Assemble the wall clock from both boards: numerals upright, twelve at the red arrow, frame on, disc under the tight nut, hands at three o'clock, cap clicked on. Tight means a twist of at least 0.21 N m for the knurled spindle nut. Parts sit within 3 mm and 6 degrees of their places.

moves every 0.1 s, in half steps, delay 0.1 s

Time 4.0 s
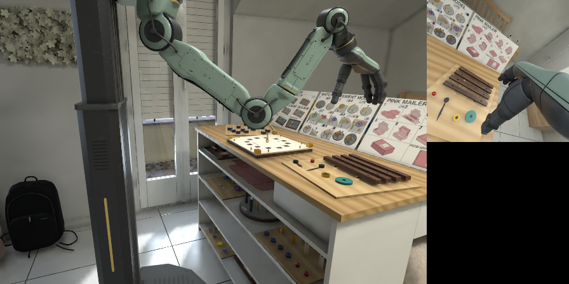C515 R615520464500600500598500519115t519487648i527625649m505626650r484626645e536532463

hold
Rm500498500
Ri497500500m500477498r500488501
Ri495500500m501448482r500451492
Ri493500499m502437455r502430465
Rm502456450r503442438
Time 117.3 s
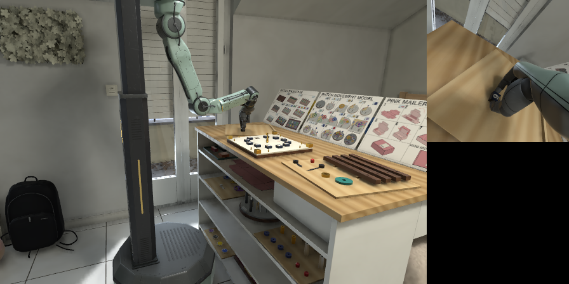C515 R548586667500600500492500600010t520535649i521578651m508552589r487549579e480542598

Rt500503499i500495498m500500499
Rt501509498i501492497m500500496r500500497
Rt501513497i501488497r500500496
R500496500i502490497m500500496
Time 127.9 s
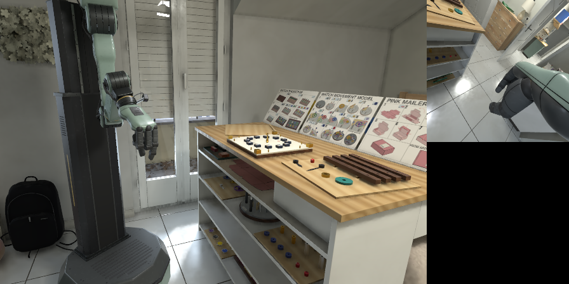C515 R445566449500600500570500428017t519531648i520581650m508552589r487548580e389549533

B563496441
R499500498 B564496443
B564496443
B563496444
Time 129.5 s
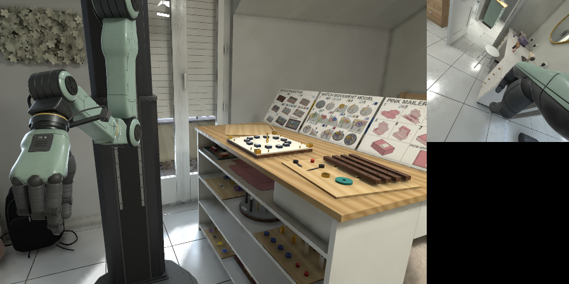C515 R429566354500600500522500403017t519531648i520581650m508552589r487548580e425549458

R501498502
B501499502
B502499506
B504499512
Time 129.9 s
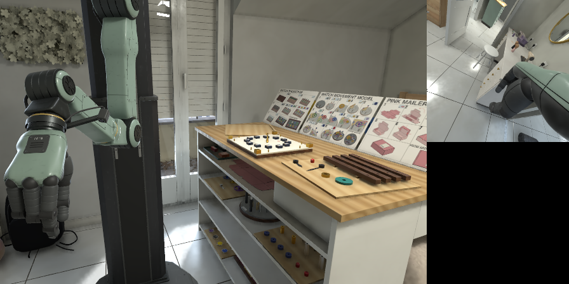C515 R430566353500600500522500403017t519531648i520581650m508552589r487548580e426549457

B505499517
B507499523
B508499528
B510499533
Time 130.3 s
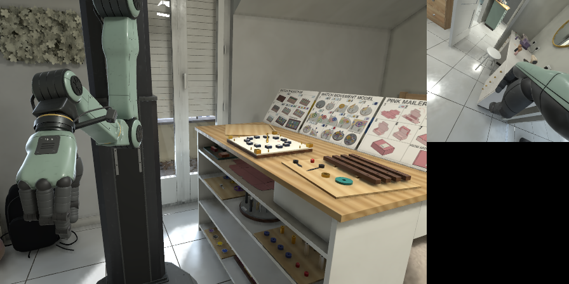C515 R438566351500600500527500404017t519531648i520581650m508552589r487548580e428549455

R502500499 B511499537
B512500542
B513500547
B514500551
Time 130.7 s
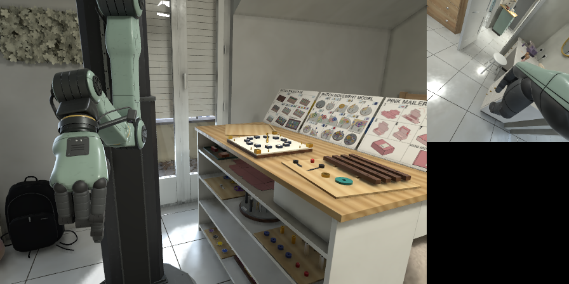C515 R454566350500600500538500407017t519531648i520581650m508552589r487548580e433549451

B516500555
B517500559
R502500499 B518500563
B518501566
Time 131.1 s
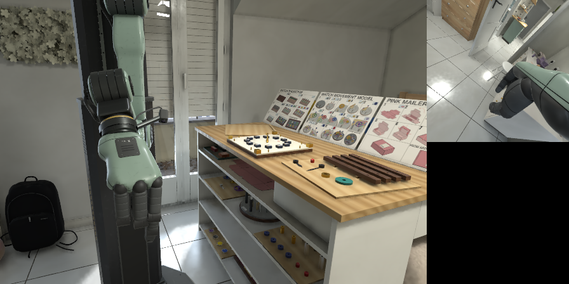C515 R477566350500600500552500414017t519531648i520581650m508552589r487548580e441549447

B519501569
R501500502 B520501571
B521501573
B521501575
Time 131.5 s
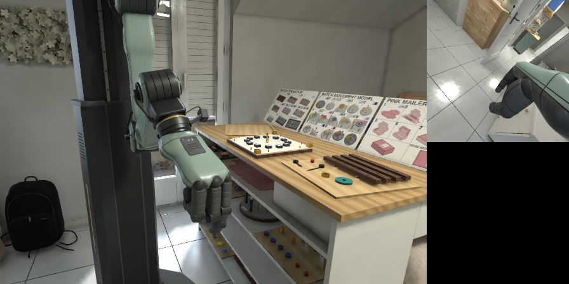C515 R504566356500600500567500426017t519531648i520581650m508552589r487548580e451549445

B521502577
B522502578
B522502577
B522502577
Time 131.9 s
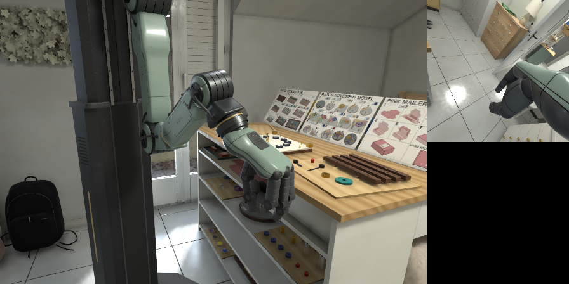C515 R533566369500600500581500441017t519531648i520581650m508552589r487548580e462549444

B522502577
B523502576
B522502575
B521502574
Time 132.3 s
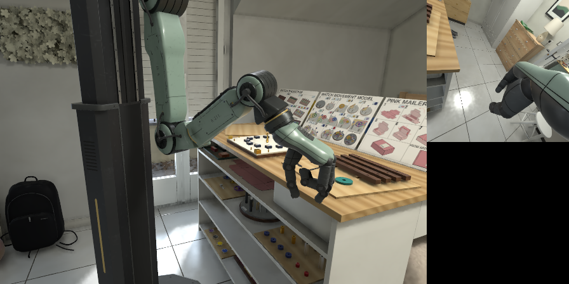C515 R559566388500600500592500461017t519531648i520581650m508552589r487548580e474549445

B521502572
B521502569
B521502567
B520502565
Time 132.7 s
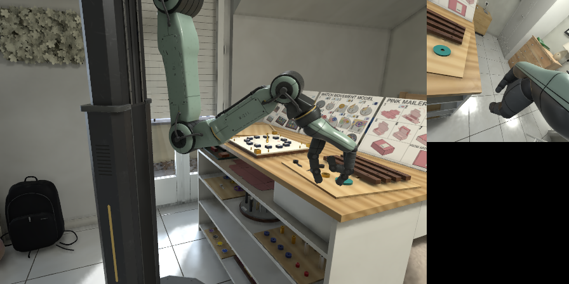C515 R580566411500600500598500481017t519531648i520581650m508552589r487548580e484549449

B518502562
B517502558
B517502554
B516502551
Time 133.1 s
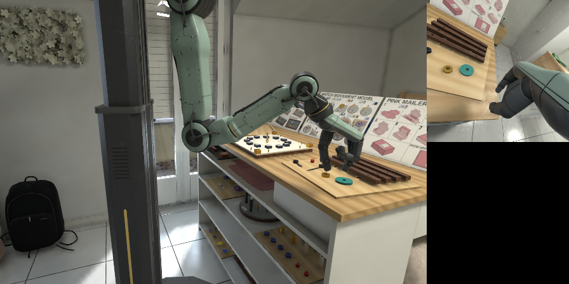C515 R593566435500600500600500499017t519531648i520581650m508552589r487548580e492549454

B515502547
B514501543
B512501539
B511501536
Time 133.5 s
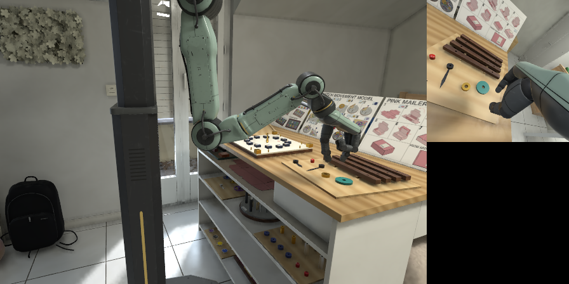C515 R601566454500600500599500514017t519531648i520581650m508552589r487548580e498549459

B510501532
R499500498 B509501527
B507501523
B506501519
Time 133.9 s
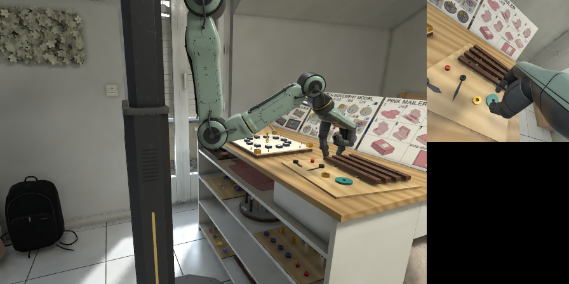C515 R605566468500600500597500523017t519531648i520581650m508552589r487548580e501549463

B504501514
R499498498 B503501510
hold
hold
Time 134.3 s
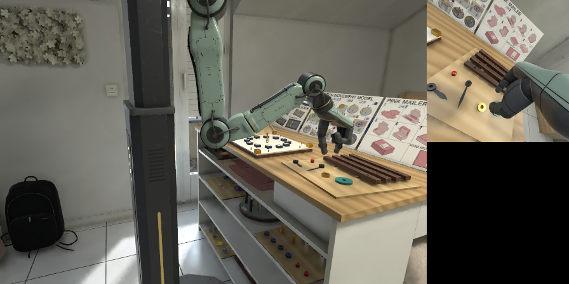C515 R606566473500600500596500527017t519531648i520581650m508552589r487548580e502549464

hold
hold
R516506503 B500500500
R535512506
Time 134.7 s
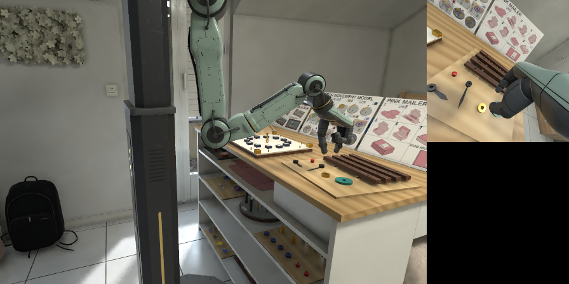C515 R606566473500600500596500527017t519531648i520581650m508552589r487548580e503549464

R559520508
R577526511500502500500
R584528513
R580528514
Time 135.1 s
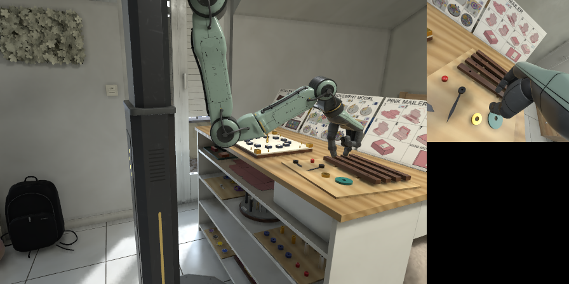C515 R620571475499600500597501526017t519531648i520581650m508552589r487548580e515547464

R558528511
R533526504
R513518500
R502510499
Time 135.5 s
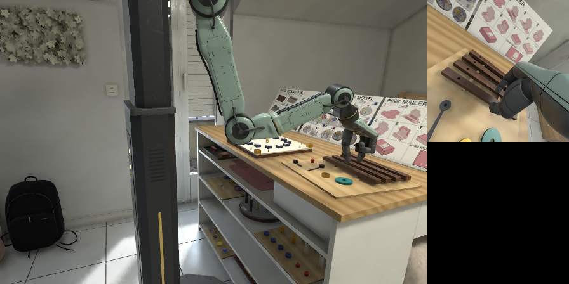C515 R631577477499600500597501526017t519531648i520581650m508552589r487548580e522545464

R500506500
hold
R500502500
hold
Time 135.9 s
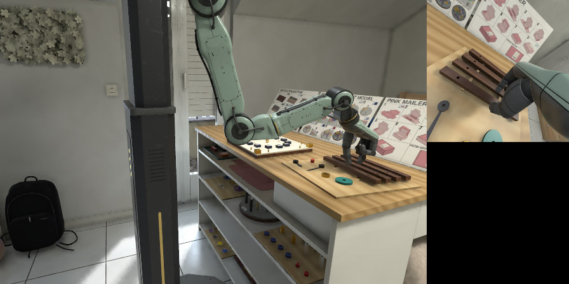C515 R631578477500600500597500526017t519531648i520581650m508552589r487548580e521546464

hold
hold
R498514501
R498528501
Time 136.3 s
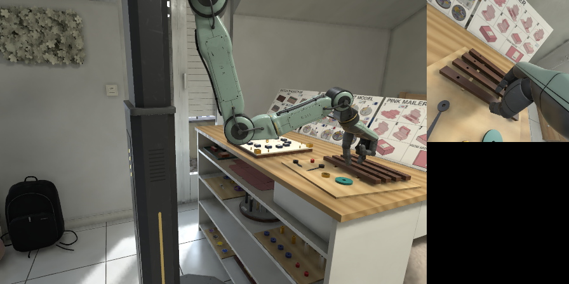C515 R631579477500600500597500526017t519531648i520581650m508552589r487548580e521546464

R498532501
R500526500499502498500t500501500i500498500
R503516501t500505500i500495500
R507508502i500495500
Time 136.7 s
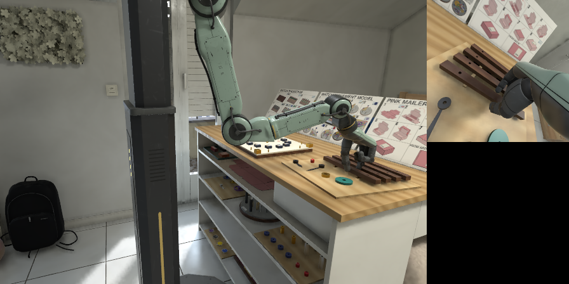C515 R631585477500600500597500525014t519532648i521579650m508552589r487548580e519546464

Rt500504500i500495500
Rt500503500i501495500
Rt500503500
Rt500502499i500496499
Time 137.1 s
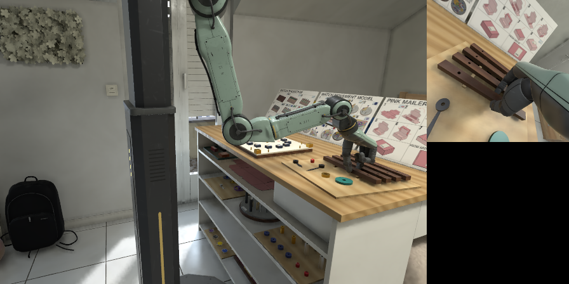C515 R632585477500600500597500525008t520536649i521575651m508552589r487548580e519546464

Rt501509497i501490496m500500497r500500497
Rt502516495i503483494m500500496r500500496
R500496500t502518495i503483494
R500476500m500500496r500500497
R497454503m500500496r500500497
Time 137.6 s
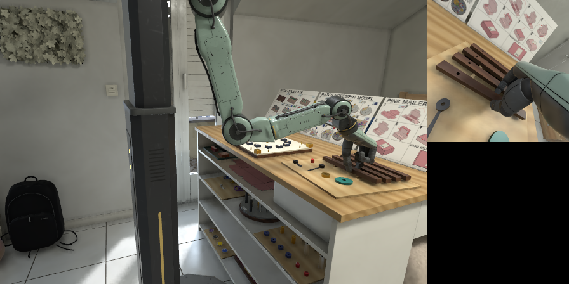C515 R632584477500600500597500525006t520537648i522573649m508552586r487549576e520546464

R482446516m500500496r500500497
R462448533501498502500m500500496r500501497
R438456555m500500496r500501497
R416466573498498501500
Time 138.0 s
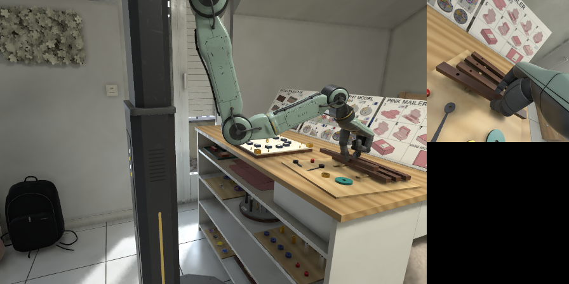C515 R626573482501600500597499526006t520537648i522573649m508553580r487549572e516547466

R407480582498496501500m500501497r500501497
R403488585501496502500
R403492583
R405492583501496502500m500501499r500501498
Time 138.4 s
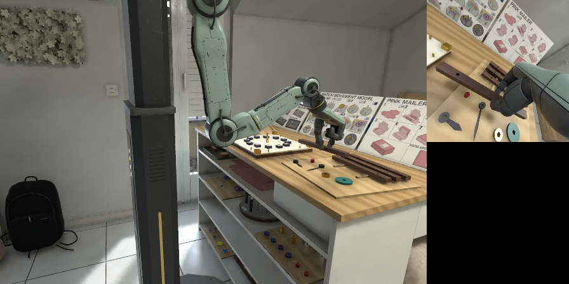C515 R606568500501600499596499527007t520537648i522573649m508554577r487550569e501549466

R408492582
R412492578503496501500
R415492575503496501500
R418494572501496504500
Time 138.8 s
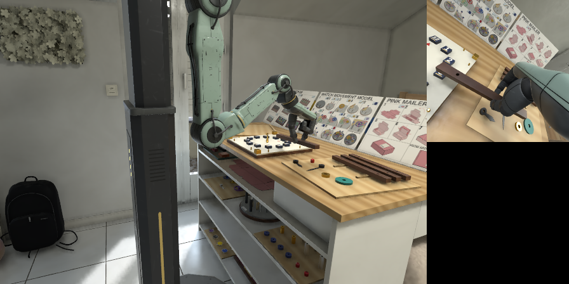C515 R586566518502600499595499530007t520537648i522573649m508554576r487551567e493549462

R420494572
R420494572501498502500
R420496572501496502500
R419498570
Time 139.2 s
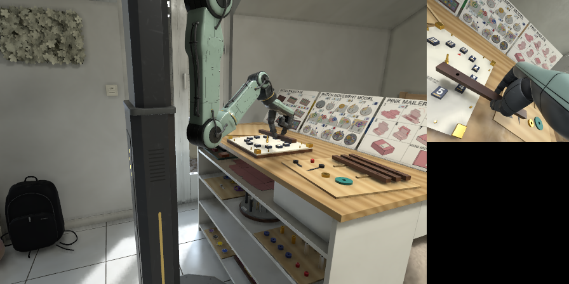C515 R568565533501600499595499531007t520537648i522573649m508554576r487551567e493549461

R420500572501496502500
R419502574
R415502575
R421506569501496504500
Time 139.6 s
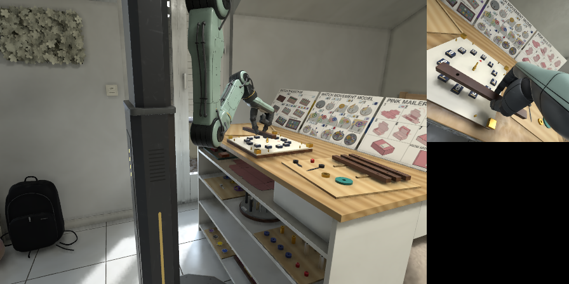C515 R550565549501600499594499533007t520537648i522573649m508554576r487551567e496549465

R438522555
R459534536
R481538514
R497534503
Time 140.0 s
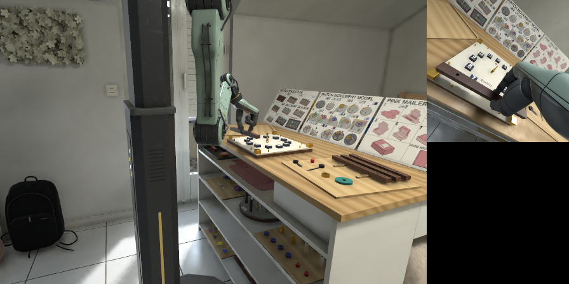C515 R538570559500600499594500535007t520537648i522573649m508554576r487551567e496549468

R502524499
R502514499
R500510500
R498508501t503518495i502484495
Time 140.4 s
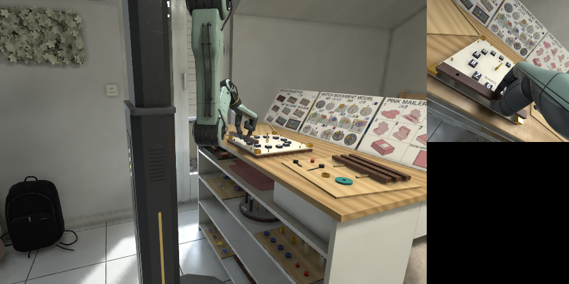C515 R539575559500600499594500535007t520537648i522573649m508554576r487551567e496549466

R500504500
R500502500
hold
hold
